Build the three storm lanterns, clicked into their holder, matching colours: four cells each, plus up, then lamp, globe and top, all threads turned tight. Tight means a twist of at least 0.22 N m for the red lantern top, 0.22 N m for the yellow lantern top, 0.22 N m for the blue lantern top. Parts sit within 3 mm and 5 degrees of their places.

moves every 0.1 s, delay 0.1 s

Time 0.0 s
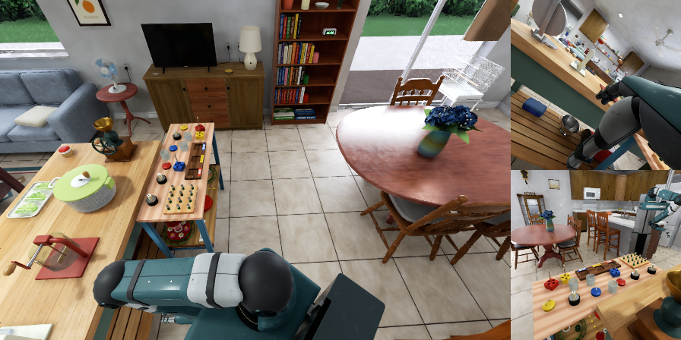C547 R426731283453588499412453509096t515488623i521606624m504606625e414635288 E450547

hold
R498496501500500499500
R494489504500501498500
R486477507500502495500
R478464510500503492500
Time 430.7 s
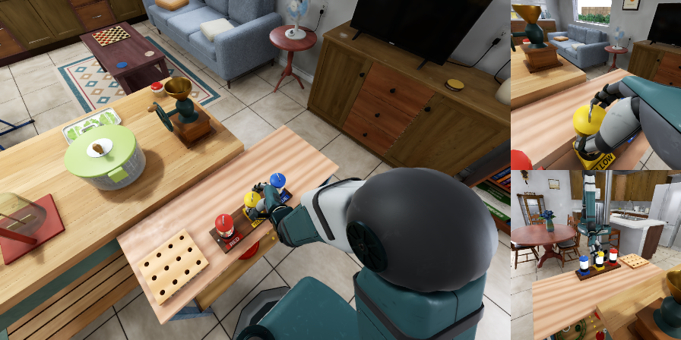C556 R491667329442579519529498596061t515509624i524585625m506585625e525544266 E550557

R498498502497488485500
R495497503497477474500
R494497502498467466500
R494497501502460465500
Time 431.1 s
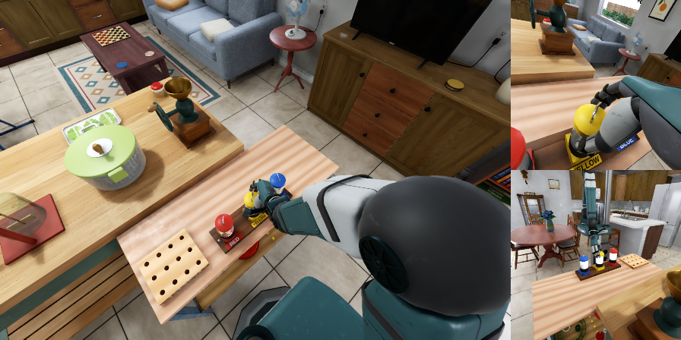C556 R490666330464593504503497600061t515509624i524585625m506585625e526541263 E550557

R494498500507457467500
R495499498512457470500
R495500496517457472500
R497502494523458474500
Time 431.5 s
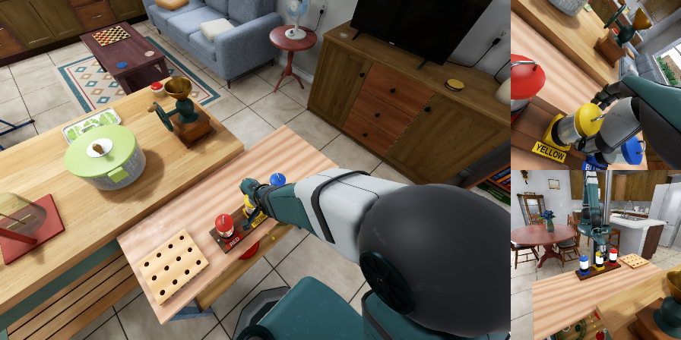C556 R490666330510599510442497581061t515509624i524585625m506585625e525540260 E550557

R497503493527461477500t500506500i499495500m500495500
R499502494524472483500
R500501497517484490500t500501500i499500500m500499500
R500501500503497498500t500512499i500494499m500494499
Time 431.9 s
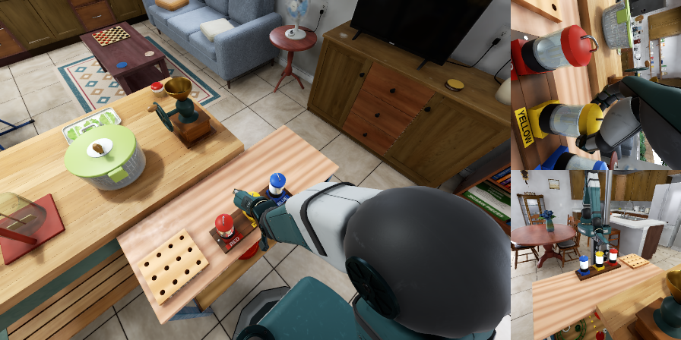C556 R490666329523582552409498542053t515513624i524581626m506581625e523541260 E550557

R500500502489510506500t501524496i499488499m500489498
R501497504479523514500t502533492i499483498m500484496
R501497506474534521500t503526494i499488498m500488497
R502497506475541525500t502517497i499492499m500493499
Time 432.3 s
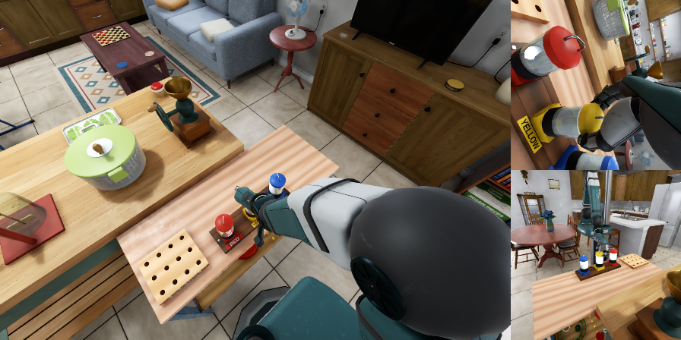C556 R490666329520593531421497561048t514516624i524579626m506579624e523540260 E550557

R504498504479543527500t503512498i500495499m500495499
R504499502485544529500t503508499i500497499m500497500
R505500500490544532500t503506500i500498500m500498500
R506501499496542535500t502504500i500499500m499499500
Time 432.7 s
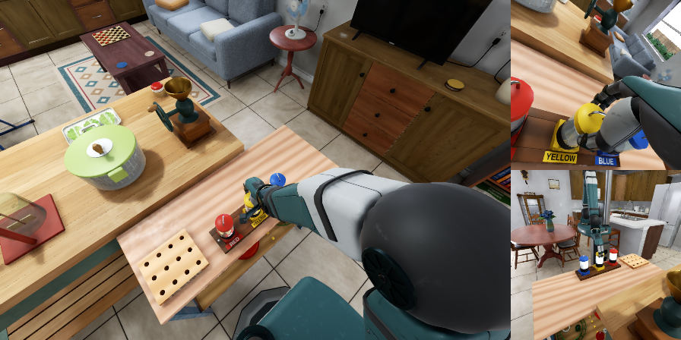C556 R490666330487599499476498597050t515515624i524580625m507580625e526540261 E550557

R507503498501538536500t501502500m500499500
R506503497503527530500t500501500i500499500m500499500
R503502498504516520500t500499500i500501500m500501500
R501501500501503504500t500497500i500503500m500503500
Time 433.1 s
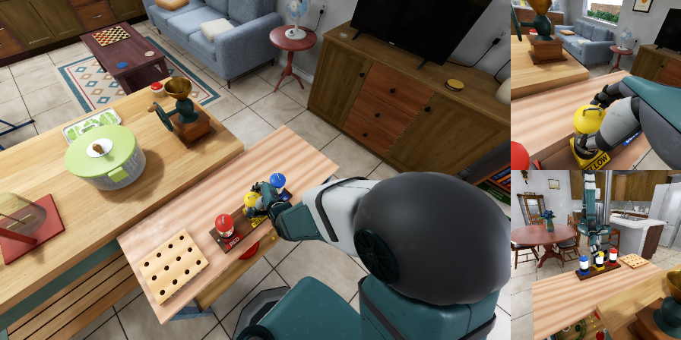C556 R490666329444581517527498596052t515514624i524580625m507581625e526543265 E550557

R499499501497491488500t500496500i500505500m500505500
R496497502497477474500m500503500
R494497502498466466500t500497500i500502500
R494497502502460464500
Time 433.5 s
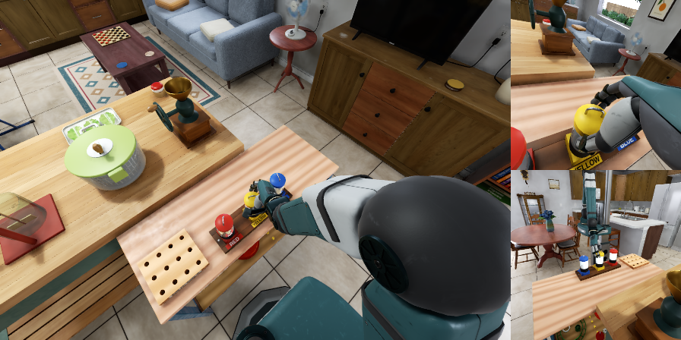C556 R490666330464593505503496600060t515510624i524585625m507585625e526541263 E550557

R494498500507457467500
R495499498512456470500
R495500496517457472500
R497502494523458474500
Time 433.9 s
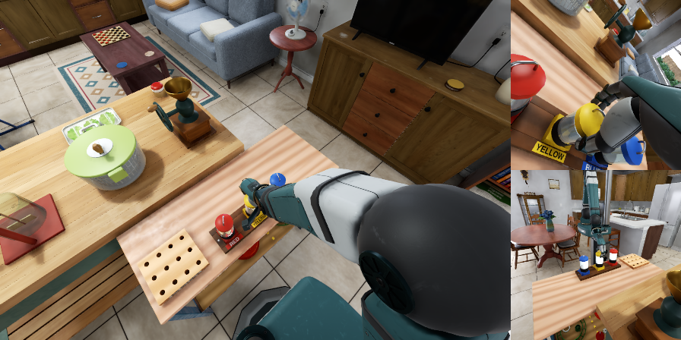C556 R490666330510599510441497581061t515509624i524585625m506585625e525540260 E550557

R498503493527461477500t500505500i500495500m500495500
R499503494524472483500
R499502497517484490500i500495500
R500500500503497498500t501513498i499495499m500495499
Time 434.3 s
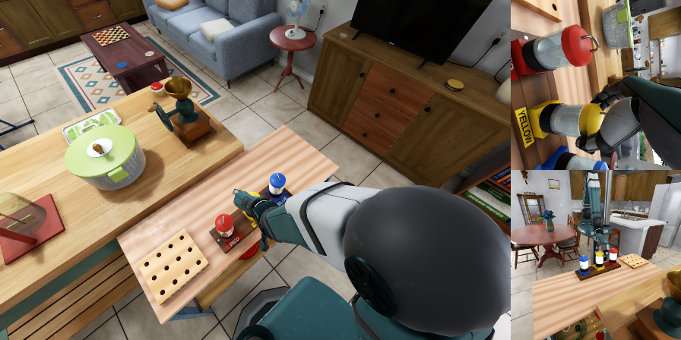C556 R489666329523582552409498542054t515512624i524581625m506581625e522541260 E550557

R500499502489510506500t502529494i499488498m500488497
R501497504479523514500t503536490i498484497m499483495
R501497505474534521500t503527494i499488498m499487497
R502497505475541525500t503521497i499489499m500488499
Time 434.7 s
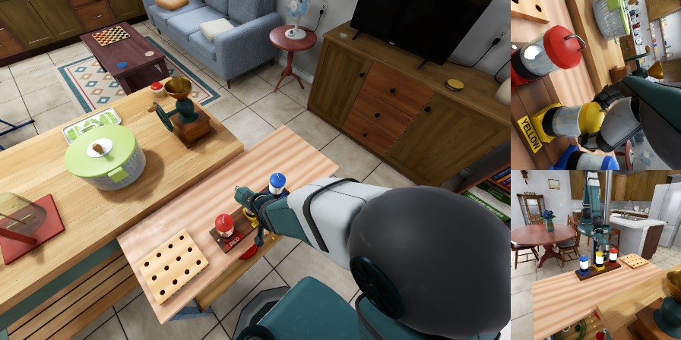C556 R490667329521593531421497561048t514517624i524579625m506579624e523540260 E550557

R503497505480543527500t503514498i499492499m501492499
R504499503486544529500t503510499i499494500m501495500
R506500500490544532500t503508500i499496500m500496500
R506501498496542535500t503506500i499497500m500498500
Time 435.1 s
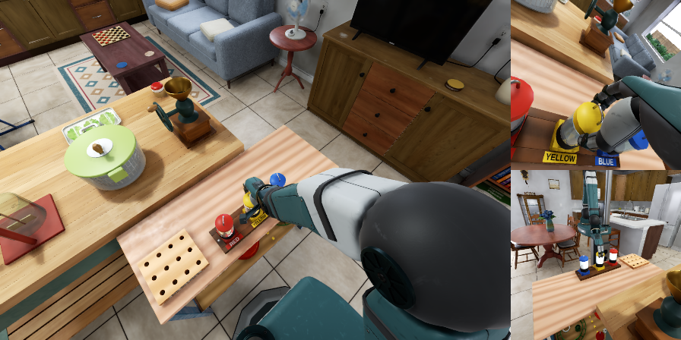C556 R490666330487599499476498597048t514516624i524579625m506578625e526540261 E550557

R506503498501538536500t502504500i499498500
R505503498503528530500t500502500i500499500m500499500
R504502498504517521500t499500500i500501500m500501500
R502501499503508511500t499498500i500503500m500504500
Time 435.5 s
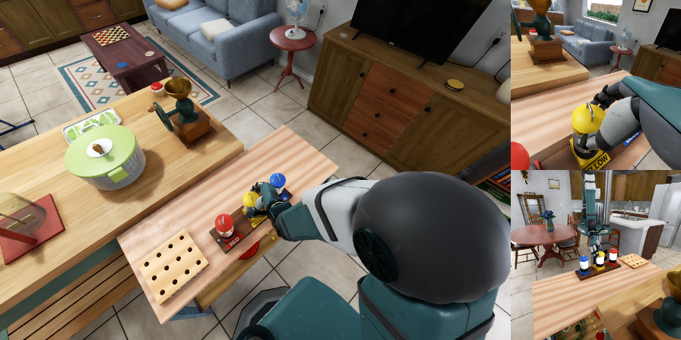C556 R490667329445582516525498597051t514514625i524580626m506578625e526542264 E550557

Rt500496500i500505500m500506500
Rt501494499i500506499m500505500
Rt502495499i500502499
Rt501498500
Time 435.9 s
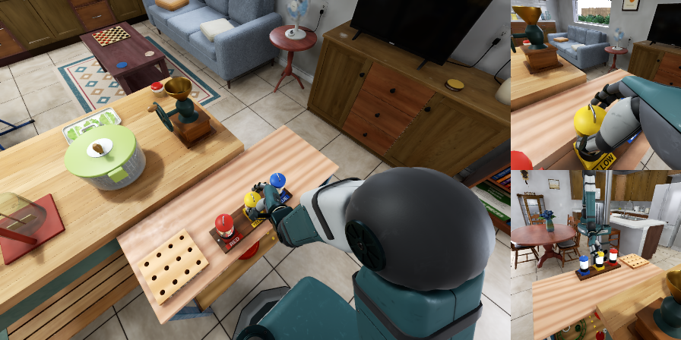C556 R490666329441578520530498595061t514509624i524586625m506584625e525544266 E550557

Rt501500500i500499500
hold
Rt500501500
hold
R500500500499499499500
R499499500498495493500
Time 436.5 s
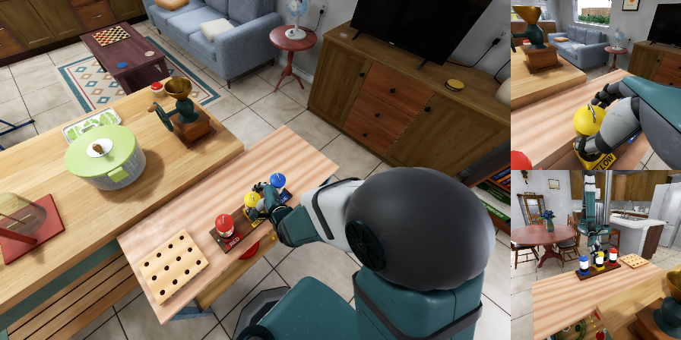C556 R491667329441578520530498596062t515508624i524585625m506585625e525544267 E550557

R498498501497488484500
R496497502497477473500
R494498502498467466500
R494498502502461465500
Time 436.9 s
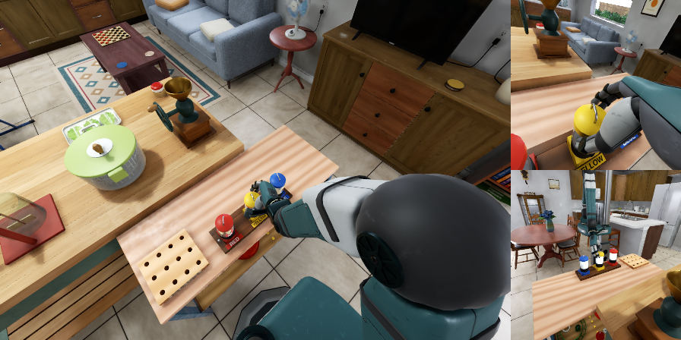C556 R490667330459591507510497599061t515509624i524585625m506585625e526541263 E550557

R494498500507457467500
R495499498512456470500
R495500496517456472500
R497501494523458474500
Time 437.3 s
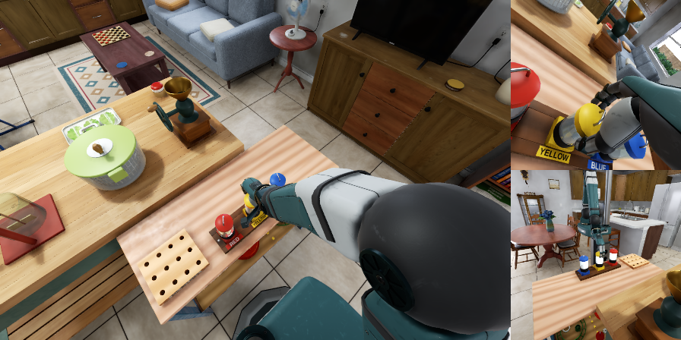C556 R490666330506600506448497586061t515509624i524585625m506585625e525540260 E550557

R498502493527462477500t500506500i500494500m500495500
R499503494524472483500
R499502497517483490500t500501500i500499500m500500501
R499500500503497498500t501513499i499494500m500495499
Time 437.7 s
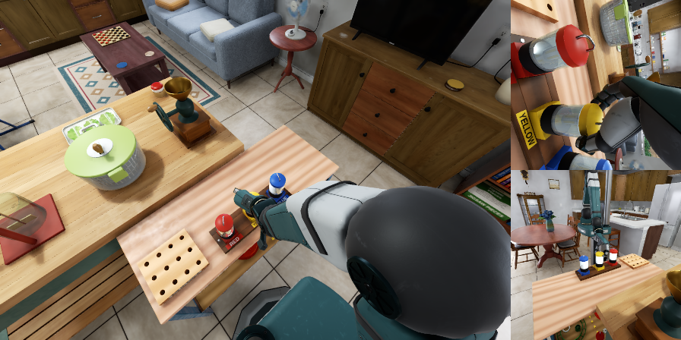C556 R490667329523584549411498545054t515512624i524581625m506581625e522541260 E550557

R500499502489510506500t502527495i499487499m500488497
R501498505479524515500t503536490i498482497m500483495
R502497506473535521500t502528494i499486498m500487497
R502497505475540525500t503522496i499488498m500489498
